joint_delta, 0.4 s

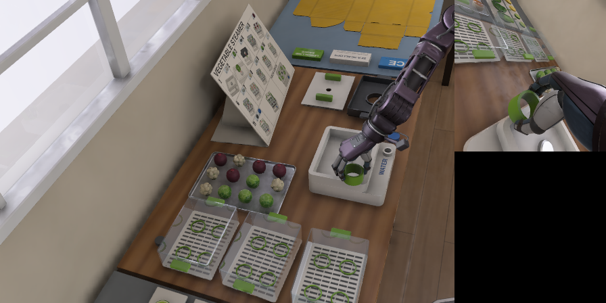R joints 113 17 -116 113 68 -41 63, 446 94 113, 0 1 -100, 67 75 0, 46, tips 13 9 104, 20 67 105, 5 67 105, -8 36 47, -18 35 43. Torso joints 628. Base. Camera 26 916 1057, 54 -51 -67, -76 -63 -13

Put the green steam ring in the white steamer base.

R509594460443572525384486t500516498i499492499m500491498r500499500l500500500
